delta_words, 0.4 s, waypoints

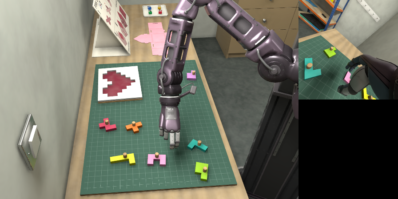R 73 710 602, 0 100 0, 1 0 -100, 47, tips 13 9 105, 20 67 106, 5 69 105, -9 33 56, -18 32 50. Base. Camera 788, 0 67 74, 100 1 0

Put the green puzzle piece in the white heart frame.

R right 42 down 1 near 37 ccw 29 close 23t500511500i500490500m500488500r500500500l500500500 B500500500
